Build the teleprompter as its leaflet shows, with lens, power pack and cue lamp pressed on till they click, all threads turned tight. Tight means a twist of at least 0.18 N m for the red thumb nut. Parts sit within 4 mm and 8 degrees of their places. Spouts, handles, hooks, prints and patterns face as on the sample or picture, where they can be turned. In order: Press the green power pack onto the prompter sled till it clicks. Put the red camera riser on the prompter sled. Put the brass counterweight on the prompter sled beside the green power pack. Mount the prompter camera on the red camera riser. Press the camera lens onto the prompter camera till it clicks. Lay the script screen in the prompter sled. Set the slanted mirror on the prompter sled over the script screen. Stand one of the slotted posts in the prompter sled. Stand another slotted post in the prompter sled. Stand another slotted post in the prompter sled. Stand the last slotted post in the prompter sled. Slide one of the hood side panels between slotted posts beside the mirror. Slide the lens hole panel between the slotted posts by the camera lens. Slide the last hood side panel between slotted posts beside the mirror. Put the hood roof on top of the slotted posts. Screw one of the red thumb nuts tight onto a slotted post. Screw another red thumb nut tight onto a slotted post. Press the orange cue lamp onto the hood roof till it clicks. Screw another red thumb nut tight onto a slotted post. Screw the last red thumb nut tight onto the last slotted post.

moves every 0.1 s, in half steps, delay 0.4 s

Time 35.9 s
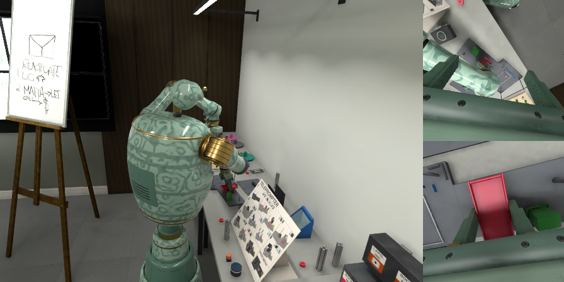C521 R539728628524597507533498406049e541652558 L506645600500600500423500564110e448571639

hold
hold
hold
Re505494503
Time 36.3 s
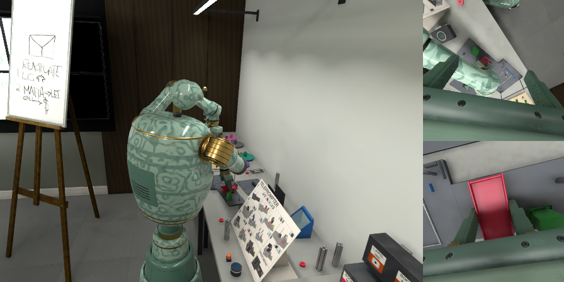C521 R539730629524597507534499406049e540652558 L506645600500600500423500564110e448571639

Re508484508
Re510476512
Re509472514
Re507472514
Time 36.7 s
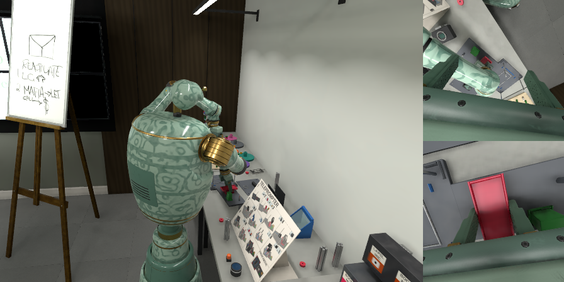C521 R539730629524597507534499406049e540652558 L506645600500600500423500564110e448571639

hold
Re501488506
hold
hold
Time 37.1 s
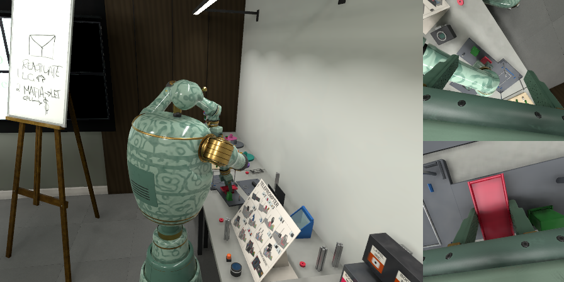C521 R539730629524597507534499406049e542648560 L506645600500600500423500564110e448571639

hold
R500502498500500500510
R500500498
R500484498
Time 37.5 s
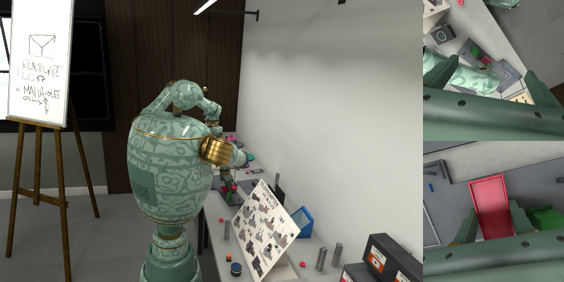C521 R539730629524597507534499406049e542645562 L506645600500600500423500564110e448571639

R500460498
R506438491
R515426479499498504511
R532430458496494507500
R547444437492490510500
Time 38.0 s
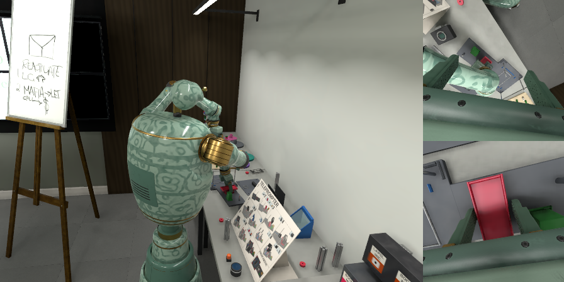C521 R539729628524597507534499406059e543644562 L506645600500600500423500564110e448571639

R556456424491486512500e586464437
R559460419491486512500
R557460419491486512500
R557460419489486514500
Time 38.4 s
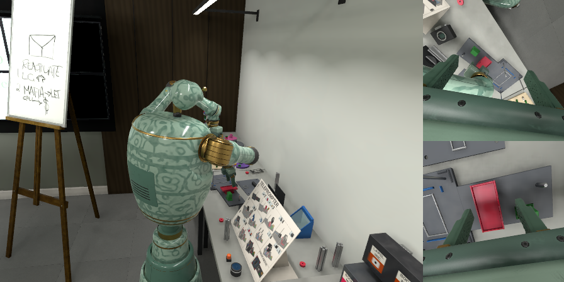C521 R544714622521598507537499407070e561635554 L506645600500600500423500564110e448571639

R559460419489486514500
R559462419489486512500
R559462419491486512500
R557460419491486514500
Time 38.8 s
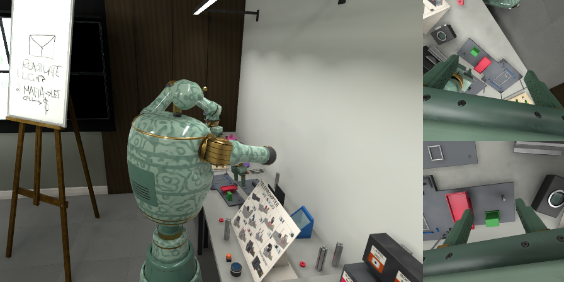C521 R554706608513599504545497411070e573630542 L506645600500600500423500564110e448571639

R557460419489486514500
R559462419489486512500
R560464417491486512500
R560474417491486514500
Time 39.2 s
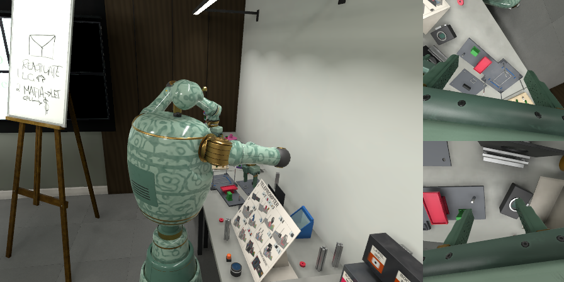C521 R566698591503600498554496416070e584625525 L506645600500600500423500564110e448571639

R556506422491488512500
R550542433492490510500
R539572443492490508500
R533586454494492507500
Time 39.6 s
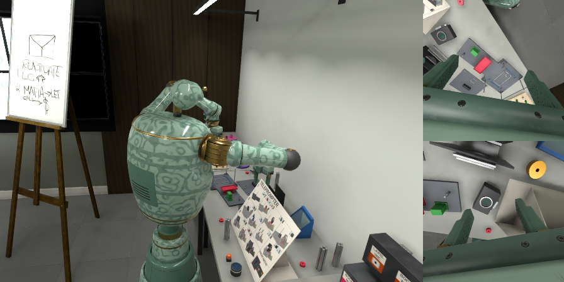C521 R578690574495599492563497422070e588620509 L506645600500600500423500564110e448571639

R530592458495492505500
R530590459497494505500e492536500
R525586463497494505500
R521576470497496503500
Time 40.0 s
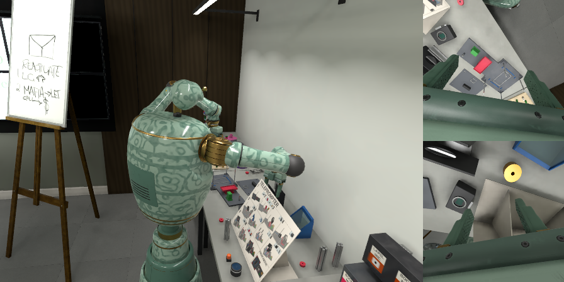C521 R589697560487598485569498428070e589623499 L506645600500600500423500564110e448571639

R515562479498496502500
R509544488
R503522495
R500506498
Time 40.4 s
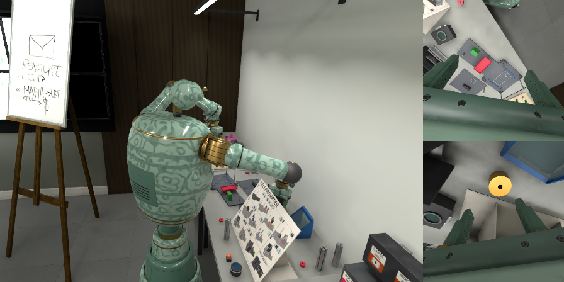C521 R595716551483597481572499431070e587631499 L506645600500600500423500564110e448571639

hold
hold
hold
hold
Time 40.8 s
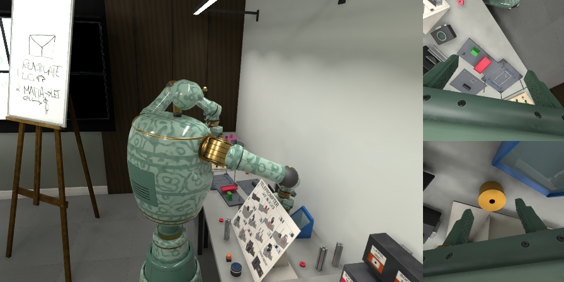C521 R597726548482596480574499432070e585636501 L506645600500600500423500564110e448571639

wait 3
R498518502
R498538502
R496542499
R498534500500498500500
R498520500
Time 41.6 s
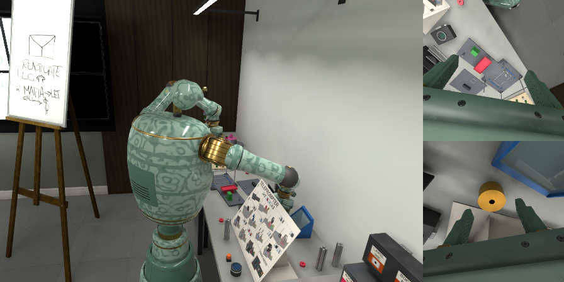C521 R597726548483596480574499432070e585636501 L506645600500600500423500564110e448571639

hold
hold
hold
R502498498502502500484
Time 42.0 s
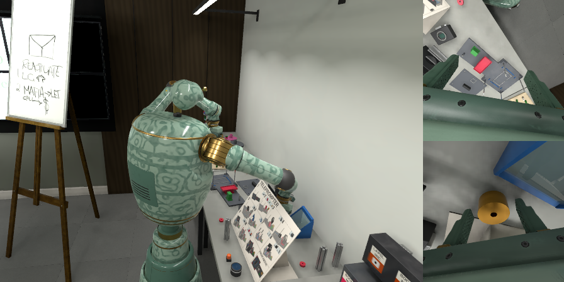C521 R596735548482596479574499433070e583641504 L506645600500600500423500564110e448571639

R502500498502502500460
R502500498500500500460
R500500498500500500460
R500500500500500500490
R500496500500500500490
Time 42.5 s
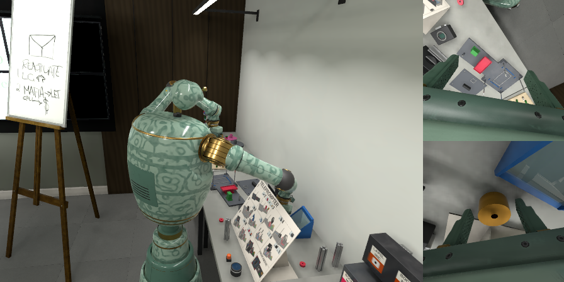C521 R597735548482596480574500433068e583641504 L506645600500600500423500564110e448571639

R498480500500500500490
R498460502
R489438512
R480424524500502500500e515460495
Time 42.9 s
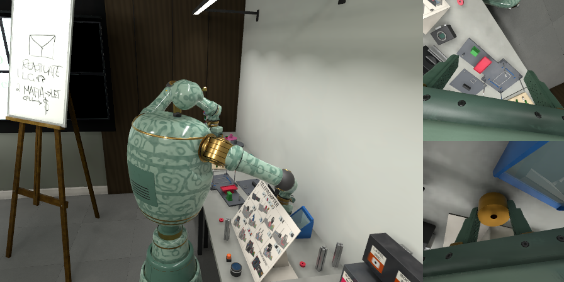C521 R597735548482596480574500432044e583641504 L506645600500600500423500564110e448571639

R462432549500506500500e513464517
R446454566498508500500
R435474578498508502500
R435484582500510500500
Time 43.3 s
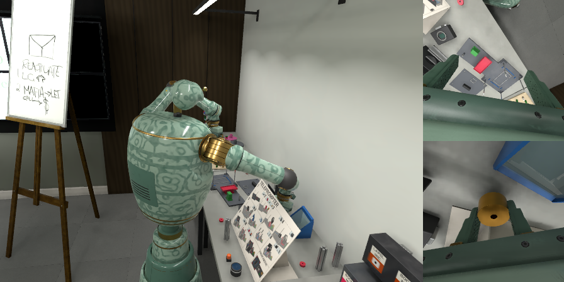C521 R595726550482597481573500432045e585635501 L506645600500600500423500564110e448571639

R433490581502510500500
R433492579502510500500
R435492580500510500500
R435490582500510500500
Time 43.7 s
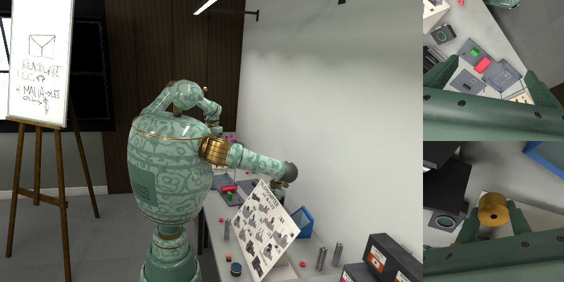C521 R585718564481596481569499428045e585634511 L506645600500600500423500564110e448571639

R433490581500508500500
R435492580502508500500e465500572
R441496573502508500500e464498568
R447498564500508500500
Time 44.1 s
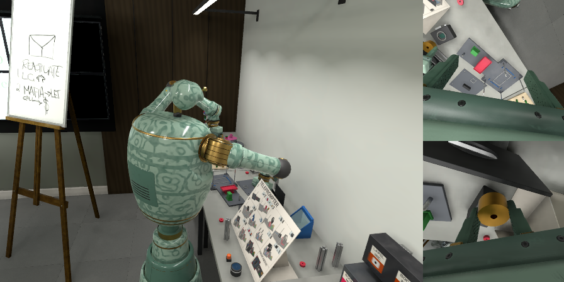C521 R573717578480596482565499424045e582635522 L506645600500600501423500564110e448571639

R458502550500506500500
R469504536502504500500
R484504517
R495498505500502500500
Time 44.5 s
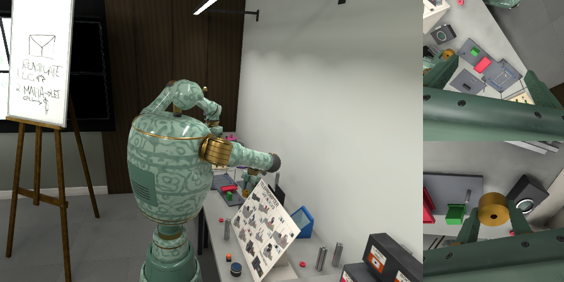C521 R558716597479596484559499419045e572637541 L506645600500600500423500564110e448571639

hold
hold
hold
hold
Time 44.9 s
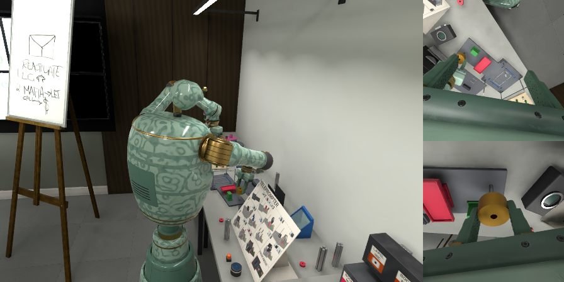C521 R552718604478596485557500418045e568638545 L506645600500600500423500564110e448571639

R500498498
hold
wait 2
R498510500
R498522500500498498500
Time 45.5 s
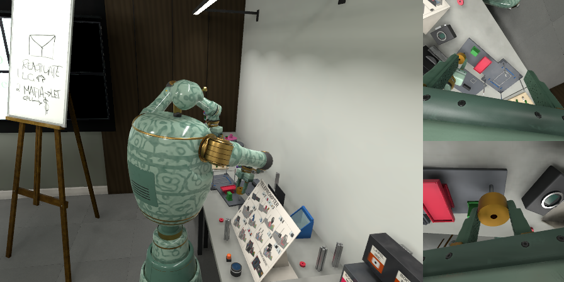C521 R553718603478596484557499418045e568638545 L506645600500600500423500564110e448571639

R498520500
R500510500
R498506500
R498506500
R500504500
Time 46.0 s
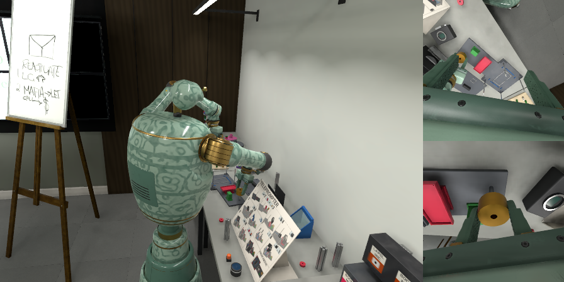C521 R553721603479597484557499418045e567640546 L506645600500600500423500564110e448571639

R500504500
hold
hold
hold
